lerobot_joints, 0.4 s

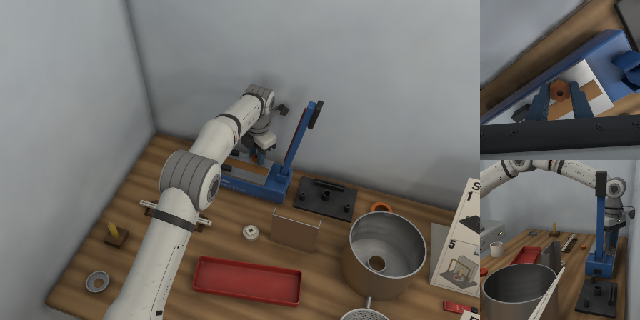R joints 6 58 53 0 68 28, 775 -72 92, 0 0 -100, -56 -83 0, 28. Torso joints 452. Camera -16 -270 1062, 61 19 -77, 29 -96 -1
{"j1.pos": 5.8, "j2.pos": 58.5, "j3.pos": 53.5, "j4.pos": 0.1, "j5.pos": 68.1, "j6.pos": 28.4, "grip.pos": 25, "t1.pos": 451.7}

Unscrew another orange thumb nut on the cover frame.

{"j1.pos": 5.8, "j2.pos": 58.6, "j3.pos": 53.4, "j4.pos": 0.0, "j5.pos": 68.1, "j6.pos": 17.9, "grip.pos": 0, "t1.pos": 451.7}
